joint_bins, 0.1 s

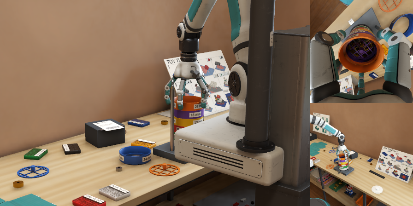R joints 30 18 114 0 49 -29, 472 -237 194, 0 0 -100, 100 -2 0, 123, tips 0 -69 147, 66 -21 147, 41 56 147, -41 56 147, -66 -22 147. Torso joints 653. Base. Camera -637 1180 646, 65 -72 -25, -74 -67 0

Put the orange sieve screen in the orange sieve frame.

128 126 127 128 130 128 199 128 128 128 128 128 128 128 128 128 128 128 128 128 128 128 128 128 128 128
